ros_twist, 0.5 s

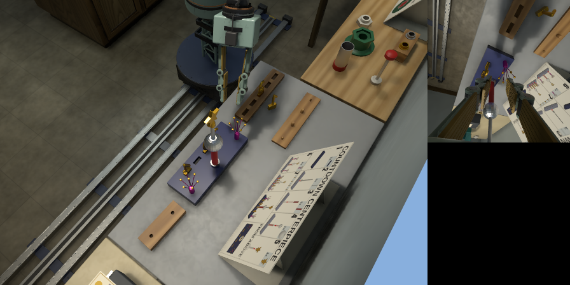R 601 -649 210, 24 -44 -87, 93 34 9, 38. Base. Camera 980 -1179 1077, -32 36 -87, 79 61 -4

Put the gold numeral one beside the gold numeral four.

twist: {linear: {x: 0.013, y: 0.122, z: 0.009}, angular: {x: 0.07, y: -0.18, z: 0.45}}
gripper: {position: 0.038}
cmd_vel: {linear: {x: 0.000, y: 0.000}, angular: {z: 0.000}}
